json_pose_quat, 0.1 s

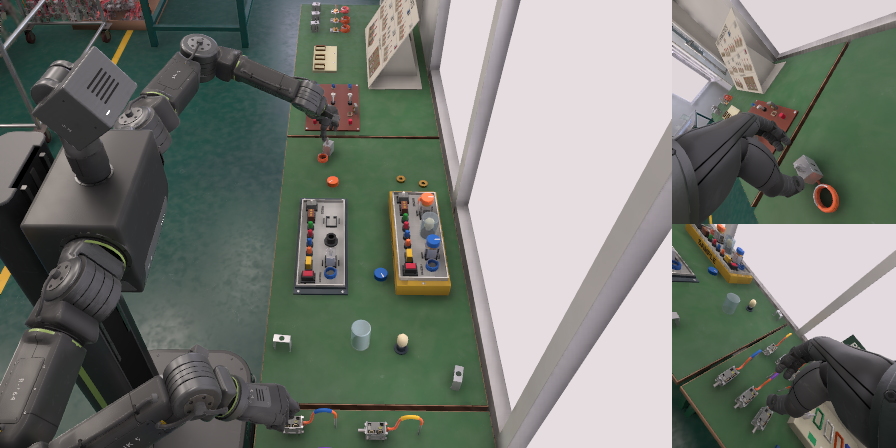R 389 -365 191, 0 0 -100, 97 25 0, 28, tips 12 19 104, 20 59 106, 5 60 105, -8 34 55, -18 33 50. L 471 534 74, 0 0 -100, -42 -91 0, 43, tips 12 -11 104, 20 -66 105, 6 -66 105, -8 -34 55, -18 -33 50. Base. Camera 494 -762 1090, 0 68 -74, 100 1 1
{"right": {"position": [0.389, -0.365, 0.191], "rotation": [0.001, -0.614, -0.789, -0.001], "gripper": 0.028, "thumb": [0.012, 0.019, 0.104], "index": [0.020, 0.059, 0.106], "middle": [0.005, 0.060, 0.105], "ring": [-0.008, 0.034, 0.055], "little": [-0.018, 0.033, 0.050]}, "left": {"position": [0.471, 0.534, 0.074], "rotation": [0.002, 0.977, -0.215, -0.002], "gripper": 0.043, "thumb": [0.012, -0.011, 0.104], "index": [0.020, -0.066, 0.105], "middle": [0.006, -0.066, 0.105], "ring": [-0.008, -0.034, 0.055], "little": [-0.018, -0.033, 0.050]}, "base": [0.000, 0.000, 0.000]}

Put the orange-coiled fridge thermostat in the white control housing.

{"right": {"rotation": [0.002, -0.614, -0.789, -0.001], "gripper": 0.029, "middle": [0.005, 0.059, 0.105]}, "left": {"position": [0.471, 0.533, 0.051], "rotation": [0.002, 0.977, -0.212, -0.002], "gripper": 0.042, "thumb": [0.013, -0.011, 0.104]}}
